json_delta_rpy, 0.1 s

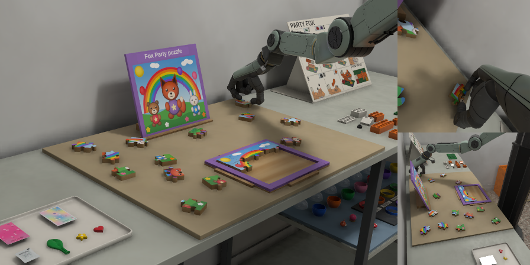R 575 -599 19, -8 -19 -98, 92 -40 1, 20, tips 22 28 129, 23 83 131, 8 52 89, -13 48 80. Base. Camera 302 1242 585, 21 -91 -35, -97 -25 6

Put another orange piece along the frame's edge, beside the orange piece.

{"arm": {"grip": 0.17}}
